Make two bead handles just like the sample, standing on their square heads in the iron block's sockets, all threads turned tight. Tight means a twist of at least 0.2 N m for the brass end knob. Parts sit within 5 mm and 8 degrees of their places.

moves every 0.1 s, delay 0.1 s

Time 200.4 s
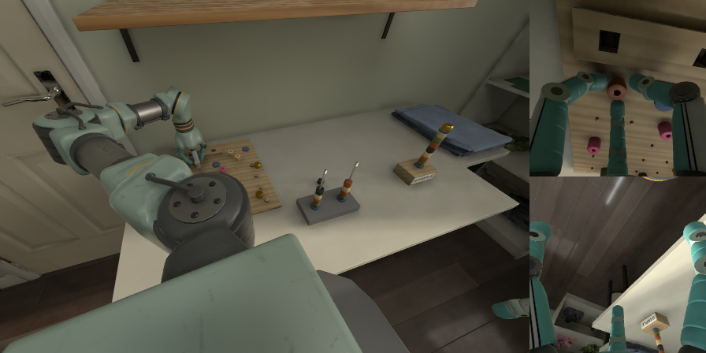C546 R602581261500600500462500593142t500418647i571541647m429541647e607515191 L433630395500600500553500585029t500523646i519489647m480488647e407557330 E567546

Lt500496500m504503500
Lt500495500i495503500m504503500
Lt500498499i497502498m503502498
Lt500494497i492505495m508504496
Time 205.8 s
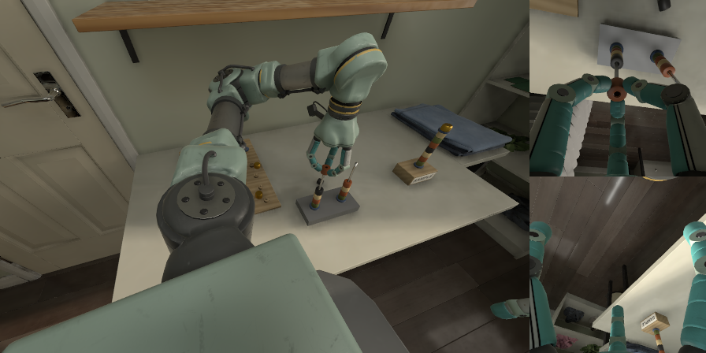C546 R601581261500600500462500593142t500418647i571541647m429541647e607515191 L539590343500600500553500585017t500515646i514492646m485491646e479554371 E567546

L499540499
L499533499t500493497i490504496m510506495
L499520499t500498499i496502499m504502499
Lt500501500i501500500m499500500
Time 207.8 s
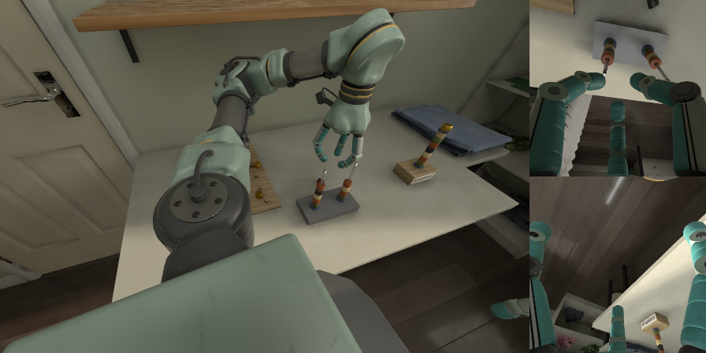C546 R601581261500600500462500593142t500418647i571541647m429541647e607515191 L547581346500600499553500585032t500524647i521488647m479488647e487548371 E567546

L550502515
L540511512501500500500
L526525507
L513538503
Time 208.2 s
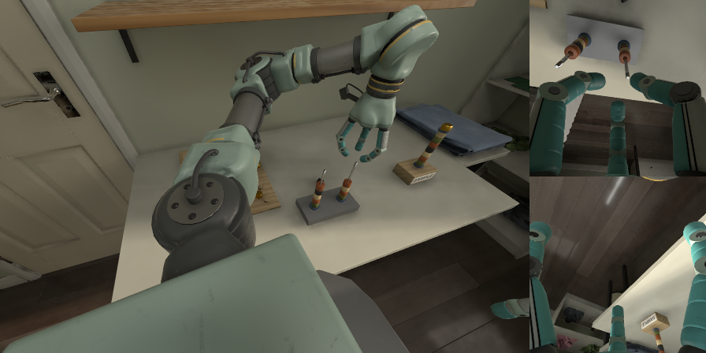C546 R601581261499600500462500593142t500418647i571541647m429541647e606515191 L559582350500600499553501585032t500524647i521488647m479488647e495546370 E567546

L506541501
L501539500
L500532499
L500527498
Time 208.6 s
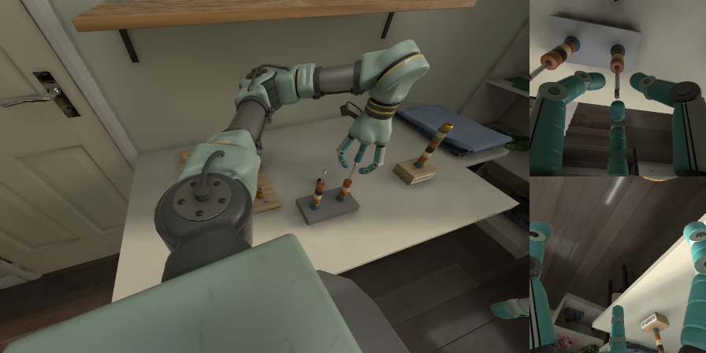C546 R601581261500600500462500593142t500418647i571541647m429541647e606515191 L561594351500600500553500585032t500524647i521488647m479488647e497553370 E567546

L500518498
hold
hold
hold
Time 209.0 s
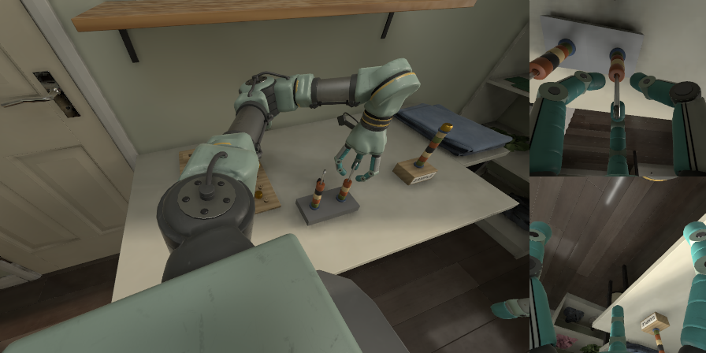C546 R601581261500600500462500593142t500418647i571541647m429541647e606515191 L561600350500600500553500585032t500524647i521488647m479488647e496557370 E567546

hold
L499508499
L499517499
L499525499
L499526499
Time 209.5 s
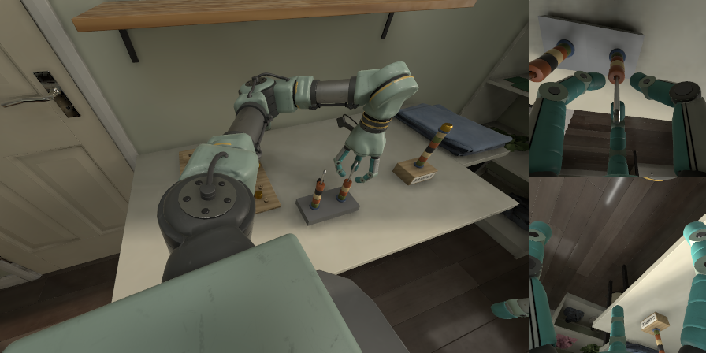C546 R601581261500600500462500593142t500418647i571541647m429541647e606515191 L561602351500600500553500585032t500524647i521488647m479488647e496558370 E567546

L499519499
hold
hold
Lt500495500i496502500m503502500
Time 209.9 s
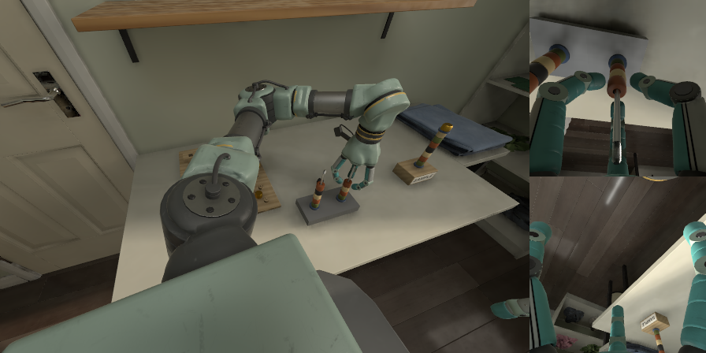C546 R601581261500600500462500593142t500418647i571541647m429541647e606515191 L561609351500600500553500585032t500524647i521488647m479488647e495561370 E567546

Lt500489500i491506500m510506500
Lt500496498i495503498m505503498
Lt500497500i498501500m502501500
Lt500496498i496502498m503502498
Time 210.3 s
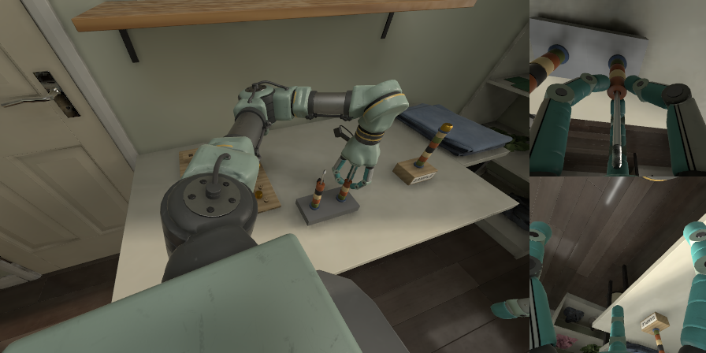C546 R601581261500600500462500593142t500418647i571541647m429541647e606515191 L561610351500600500553500585020t500517647i516491647m484491647e495561370 E567546

Lt500491498i491505497m509505497
Lt500488495i486508493m514508493
Li486509493m514508493
L499497498
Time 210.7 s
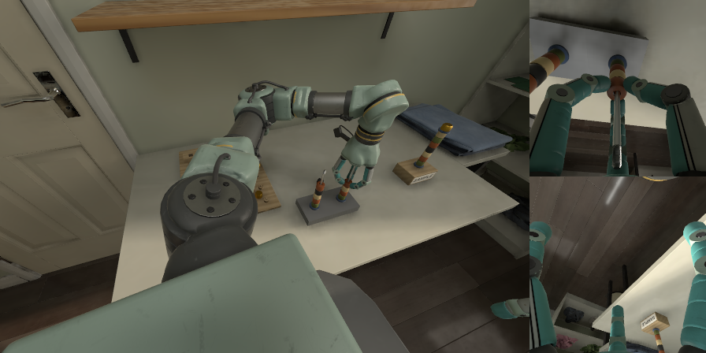C546 R601581261500600500462500593142t500418647i571541647m429541647e606515191 L561610351500600500553500585018t500516647i515491646m485491646e495561370 E567546

L499490498
L499482498
L499473499
L499467499
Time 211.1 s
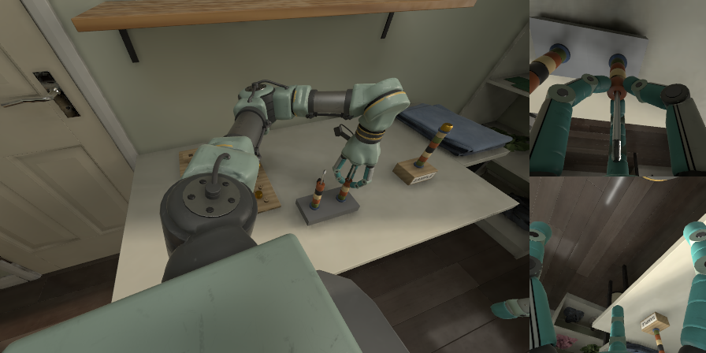C546 R601581261500600500462500593142t500418647i571541647m429541647e606515191 L561608350500600500553500585017t500516647i515491646m485491646e495561370 E567546

L500464499
L500462498
L500462498
L499462498
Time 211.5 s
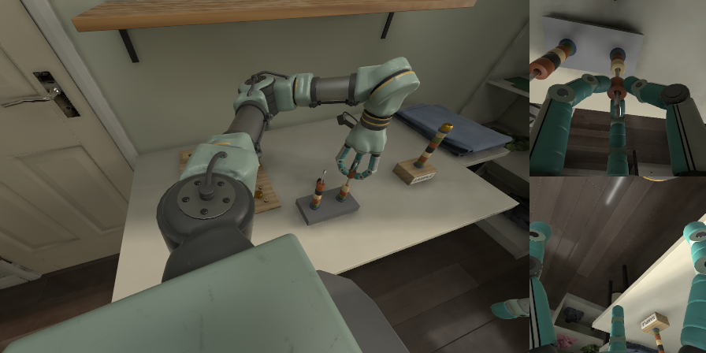C546 R601581261500600500462500593142t500418647i571541647m429541647e606515191 L561598351500600500553500585017t500516647i515491646m485491646e496556370 E567546

L499462499
L499462499
L499465499
L499470498
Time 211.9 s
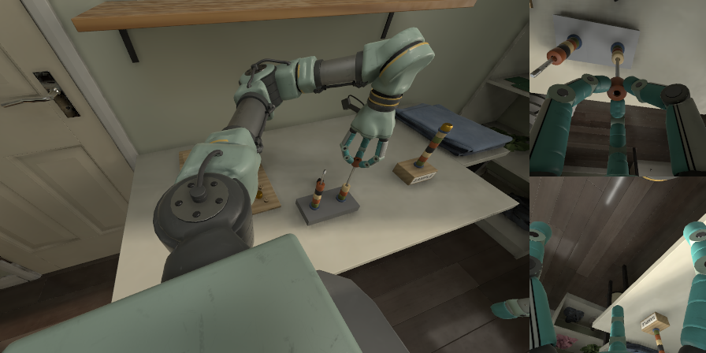C546 R601581261500600500462500593142t500418647i571541647m429541647e606515191 L561586351500600500553500585017t500516647i515491646m485491646e498548370 E567546

L499479499
hold
L500495499
hold
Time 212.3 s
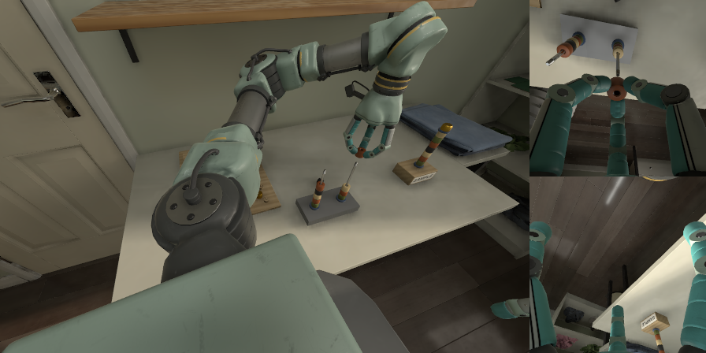C546 R601581261500600500462500593142t500418647i571541647m429541647e606515191 L561580351500600500553500585017t500516647i515491646m485491646e498545369 E567546

hold
hold
L487499501
L473500504
L453501509
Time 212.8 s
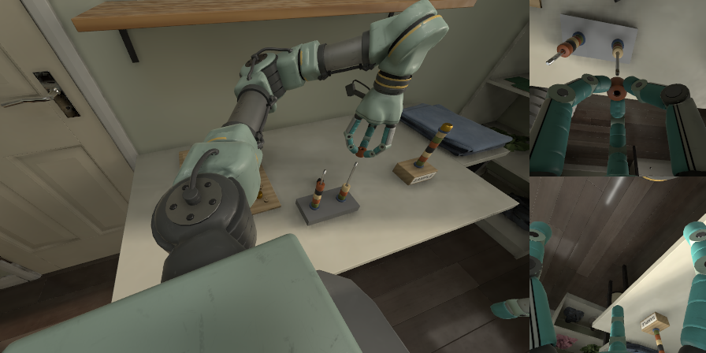C546 R601581261499600500462500593142t500418647i571541647m429541647e606515191 L561580351500600500553500585017t500516647i515491646m485491646e498545369 E567546

L438502513
L427503516
L424506516
L426515515
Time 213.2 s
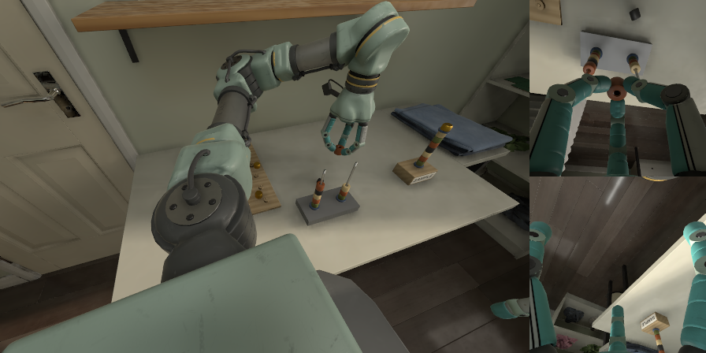C546 R601581261499600500462500593142t500418647i571541647m429541647e606515191 L545581354500600500553500585017t500516647i515491646m485491646e482546371 E567546

L431526514
L435537513
L438544513
L439548513e429510473
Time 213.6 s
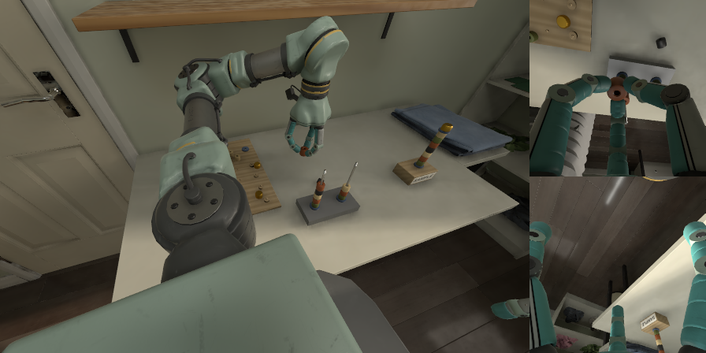C546 R602581261499600500462500593142t500418647i571541647m429541647e607515191 L522589360500600500553500585017t500516647i515492646m485491646e452551366 E567546

Re500502502 L440550512e433510469
L440551512
L440551512
L440551512
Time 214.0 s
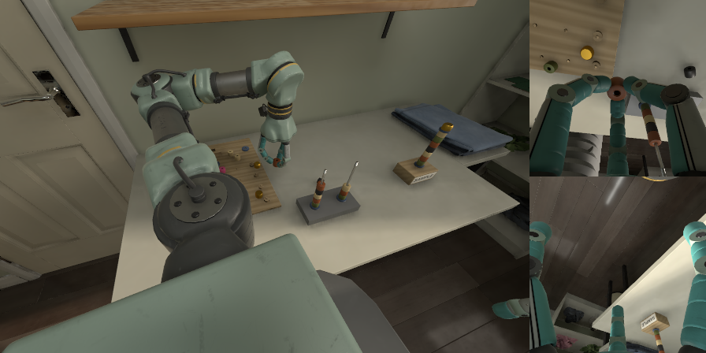C546 R602581261500600500462500593142t500418647i571541647m429541647e607515191 L504604364500600500553500585017t500516647i515492646m485491646e432553356 E567546

Re500500502 L442550511e454507464
L453548509
L466544506
L481535503
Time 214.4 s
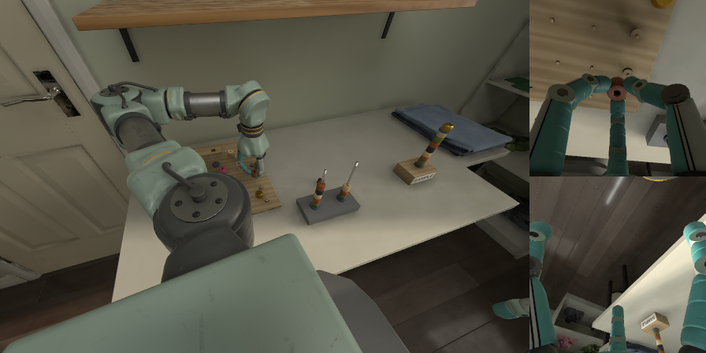C546 R602581261499600500462500593142t500418647i571541647m429541647e607515191 L489618368500600500553500585017t500516647i515492646m485491646e422554348 E567546

L491525501
L496517500
L498512499
L499508499
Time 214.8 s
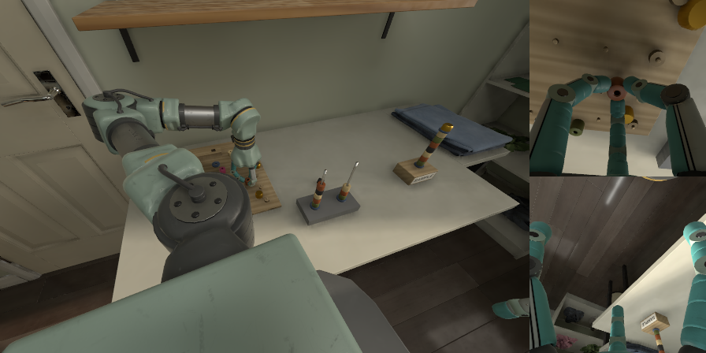C546 R602581261499600500462500593142t500418647i571541647m429541647e607515191 L485628369500600500553500585017t500516647i515492646m485491646e419556345 E567546

hold
hold
Lm512509493
hold
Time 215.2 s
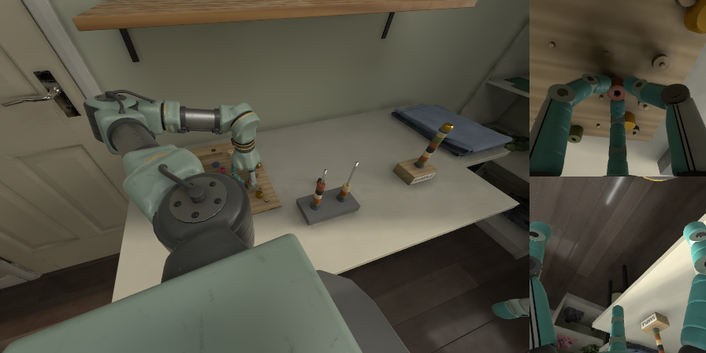C546 R602581261500600500462500593142t500418647i571541647m429541647e607515191 L484630369500600500553500585017t500516647i515492646m485491646e420556346 E567546

hold
Lt500494498i493504497m507504497
Lt500499500i500501500m500499500
Lt500501500i501499500m499499500
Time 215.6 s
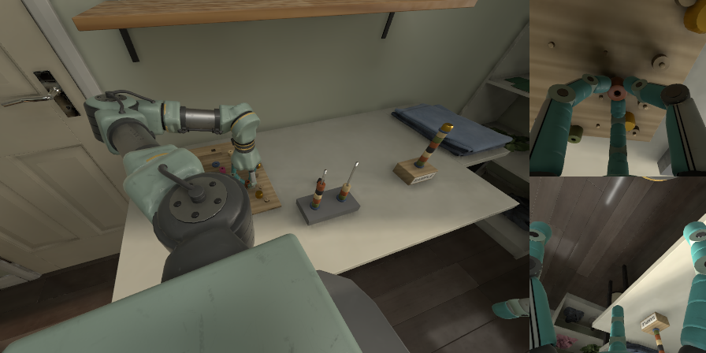C546 R602581261500600500462500593142t500418647i571541647m429541647e607515191 L484630369500600500553500585017t500516647i515491647m485492646e420556346 E567546

Lt500503500i502499500m498499500
Lt500504499i503498499m497499499
Lt500505500i504498500m496498500
Lt500504500i503499500m498498500
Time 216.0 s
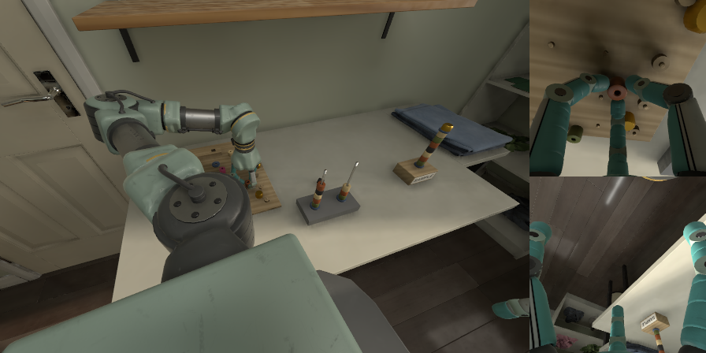C546 R602581261500600500462500593142t500418647i571541647m429541647e607515191 L484630369500600500553500585023t500519647i517490647m482490646e420556346 E567546

Lt500502500
L500492499t500504500i504498500m497498500
L500481499
L506472501e502496503
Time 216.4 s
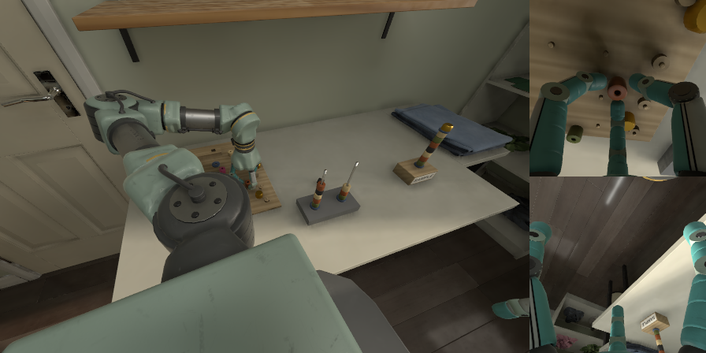C546 R602581261500600500462500593142t500418647i571541647m429541647e607515191 L485629369500600500553500585032t500524647i521488647m479488646e419556346 E567546

L514469504500501500500e510496510
L529473509500503500500e525498522
L546481516500507500500e541498534
L560489521500511500500e556497542
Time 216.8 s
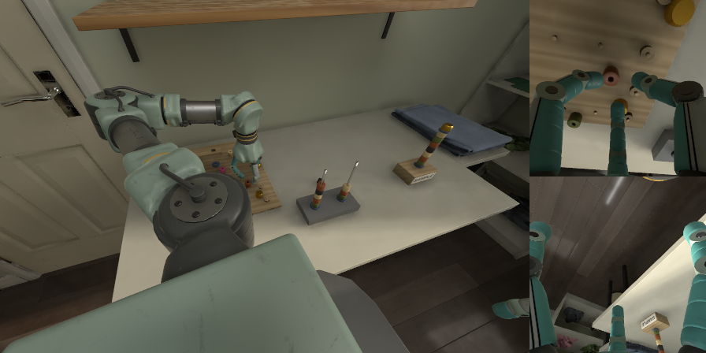C546 R602581261500600500462500593142t500418647i571541647m429541647e607515191 L488622370500600500554500584036t500526647i523487647m478487646e422555348 E567546

L569493524500514500500e565497543
L573496522500516500500e570497541
L575496519500517500500
L575497510500517500500
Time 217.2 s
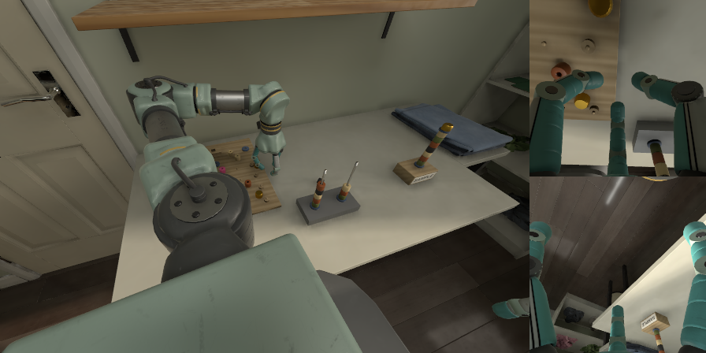C546 R602581261500600500462500593142t500418647i571541647m429541647e607515191 L509620378500600500565500576036t500526647i523487647m477487646e444554362 E567546

L576498498501516499500
L575500486501513499500
L574502479501509499500
L565505479
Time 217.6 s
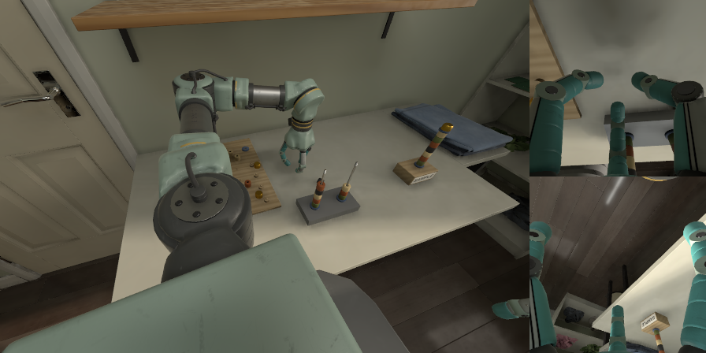C546 R602581261500600500462500593142t500418647i571541647m429541647e607515191 L529620379500600500576500565036t500526647i523487647m477487646e460554368 E567546

L552509482
L535510487
L519508492
hold
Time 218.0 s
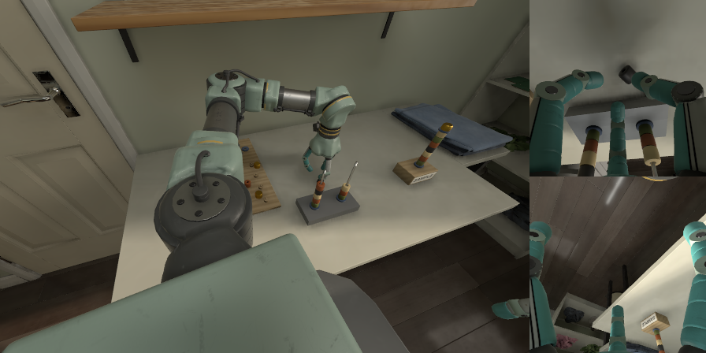C546 R601581261499600500462500593142t500418647i571541647m429541647e606515191 L547622373500600500578500562036t500526647i523487647m477487646e477555371 E567546

hold
hold
hold
L499501500500507500500
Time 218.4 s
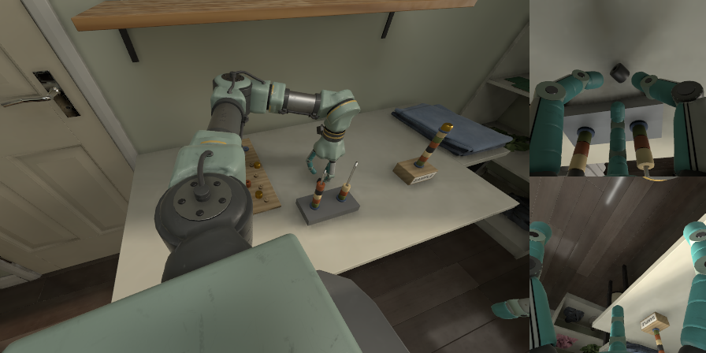C546 R601581261500600500462500593142t500418647i571541647m429541647e606515191 L549623372500600500578500562036t500526647i523487647m477487646e479555371 E567546

L498505502500514500500
L497508503500519500500
L496510503500521500500e502498501
L496513503500517500500e503499500
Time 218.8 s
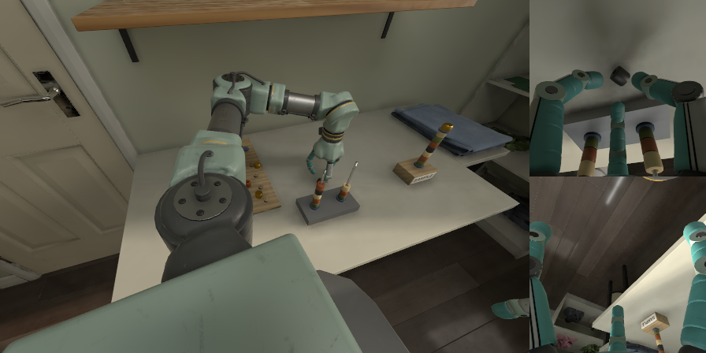C546 R601581261500600500462500593142t500418647i571541647m429541647e606515191 L548626373500600500587500549036t500526647i523487647m477487646e479555371 E567546

L496515503500512500500e503501500
L497518502e505505500
L498518500e505506500
L499514499e505505500
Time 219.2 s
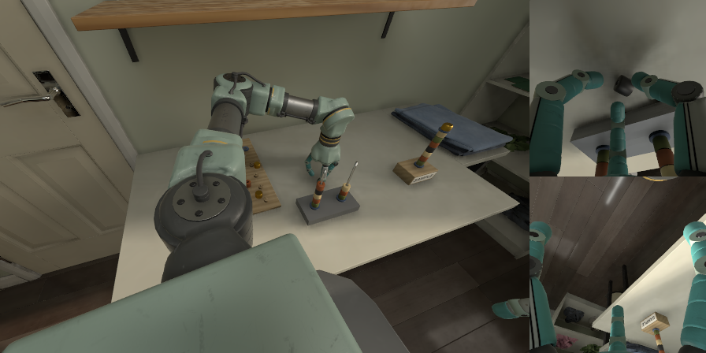C546 R601581261500600500462500593142t500418647i571541647m429541647e606515191 L548631374500600500592500540036t500526647i523487647m477487646e479556371 E567546

Le504503500
hold
Lt500495500i496502500m503502500
Lt500487500i489506500m510506500
